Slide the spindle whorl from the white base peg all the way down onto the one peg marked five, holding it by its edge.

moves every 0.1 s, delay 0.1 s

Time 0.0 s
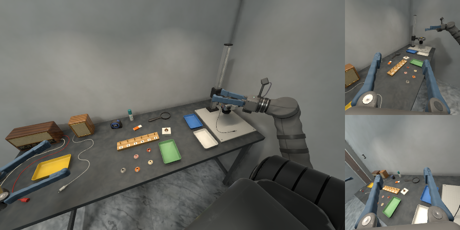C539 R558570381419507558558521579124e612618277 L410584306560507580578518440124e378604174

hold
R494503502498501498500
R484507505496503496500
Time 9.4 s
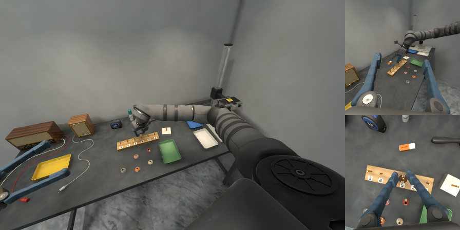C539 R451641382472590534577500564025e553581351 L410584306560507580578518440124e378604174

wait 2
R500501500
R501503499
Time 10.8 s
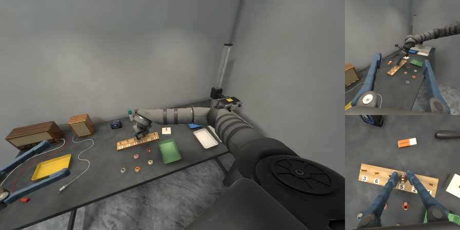C539 R451648381472590533577500564025e553582351 L410584306560507580578518440124e378604174

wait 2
R500500500500500500507
hold
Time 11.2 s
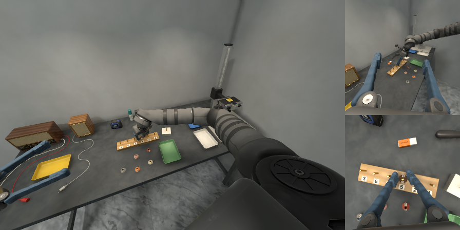C539 R451648381471590534577500564025e553582351 L410584306560507580578518440124e378604174

hold
hold
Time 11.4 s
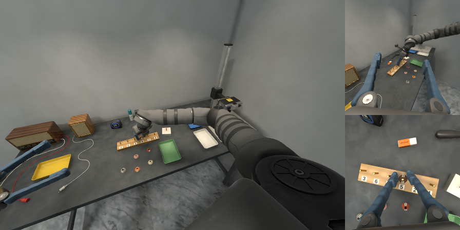C539 R451648381471590534577500564031e553582351 L410584306560507580578518440124e378604174

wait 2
R500497500
R500492500
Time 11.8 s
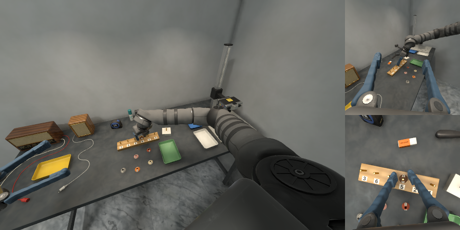C539 R451648381472590534577500564032e553582351 L410584306560507580578518440124e378604174

R501482499500500500507
R502472498
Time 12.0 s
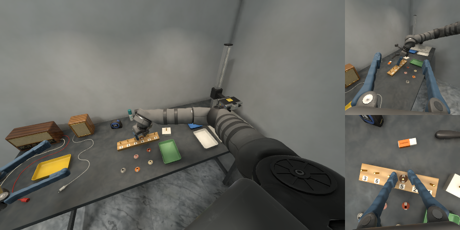C539 R451647381472590533577500564032e553581351 L410584306560507579578518440124e378604174

R505462494500500500536
R509454489
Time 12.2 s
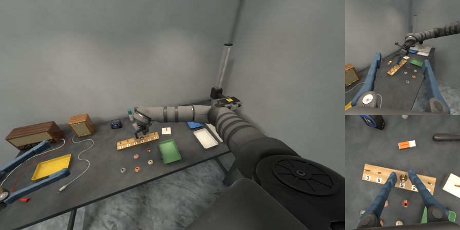C539 R452642381471590534577500564045e553580351 L410584306560507579578518440124e378604174

R513452485500500500531
R515456483
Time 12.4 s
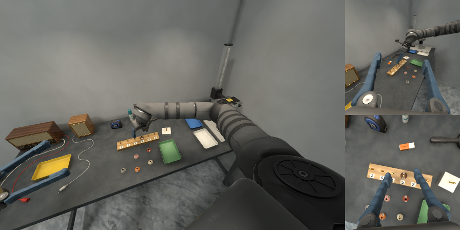C539 R454633379471590534577500564084e556574353 L410584306560507579578518440124e378604174

R515464483499500499506
R513473485
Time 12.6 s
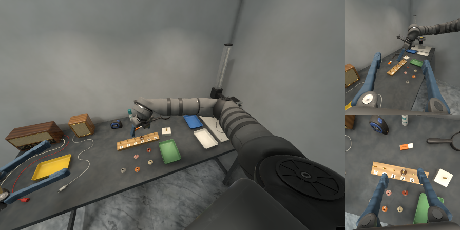C539 R456628376471589534577500564090e557572353 L410584306560507579578518440124e378604174

R510482489
R506491493
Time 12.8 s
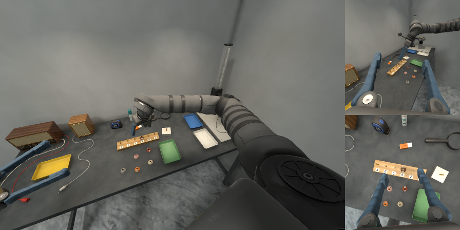C539 R458623374471590534577500564090e559569354 L410584306560507579578518440124e378604174

hold
R500499499500500500500
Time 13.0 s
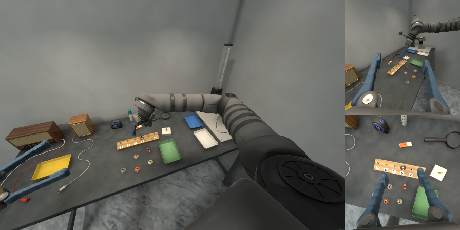C539 R459622373472590533577500564090e560568354 L410584306560507579578518440124e378604174

hold
hold
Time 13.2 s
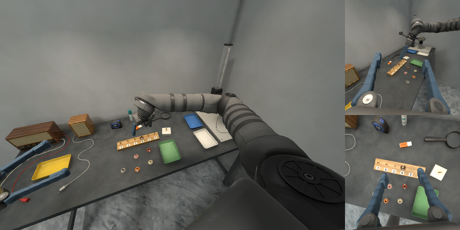C539 R459622373472590533577500564090e560568354 L410584306560507579578518440124e378604174

hold
hold
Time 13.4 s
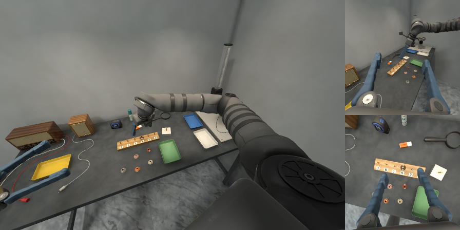C539 R459622373472590533577500564090e560568354 L410584306560507580578518440124e378604174

hold
hold
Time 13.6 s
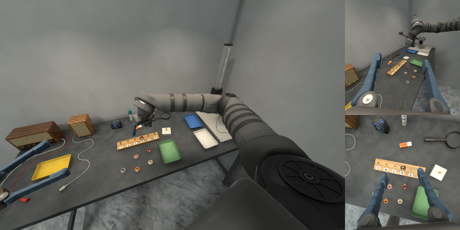C539 R459622373472590533577500564090e560568354 L410584306560507580578518440124e378604174

hold
hold
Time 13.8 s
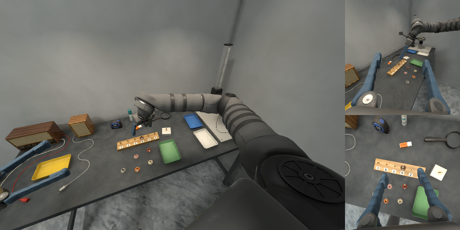C539 R459622373472590533577500564090e560568354 L410584306560507580578518440124e378604174

done
